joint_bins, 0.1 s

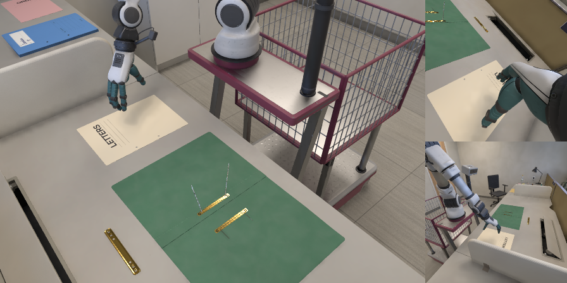R joints 58 28 48 140 -8 2 -33, 663 -143 859, -19 -1 -98, 89 41 -17, 96, tips 15 -12 123, 21 106 124, 4 106 125, -13 107 122. Camera 1065 768 1555, -45 -57 -68, -78 63 -1

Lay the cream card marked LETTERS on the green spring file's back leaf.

132 129 128 129 126 125 126 255 128 128 128 128 128 128 128 128 128 128 128 128
